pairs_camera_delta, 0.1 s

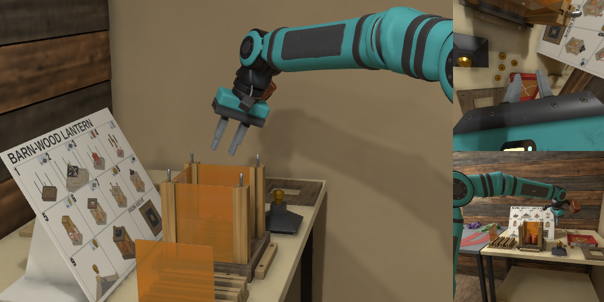R -5 -10 1405, -37 86 35, -91 -27 -31, 30. Camera 518, -2 -97 -24

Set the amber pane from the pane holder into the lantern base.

position x=-8 y=-3 z=-70 rotation rx=+1.7 ry=-7.3 rz=-6.0
